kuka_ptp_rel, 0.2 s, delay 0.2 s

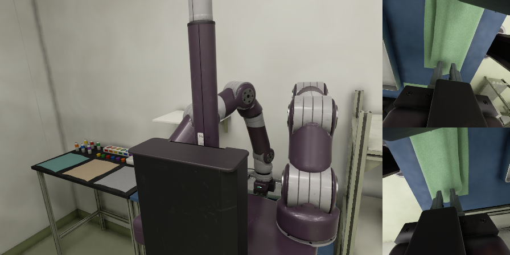R joints -8 21 51 88 1 19 -82, 402 -138 877, 1 1 -100, 100 -1 1, 20. L joints -28 47 11 103 0 19 -61, 403 4 877, 0 0 -100, -100 -1 0, 20. Torso joints 760. Base. Camera -503 -240 1480, 82 51 -27, 51 -86 -6

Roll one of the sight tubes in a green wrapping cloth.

R: PTP_REL {A1 0.04, A2 0.48, A3 0.10, A4 -0.31, A5 0.02, A6 -0.26, A7 -0.06}
L: PTP_REL {A1 0.00, A2 0.32, A3 0.06, A4 -0.24, A5 0.01, A6 -0.14, A7 -0.01}
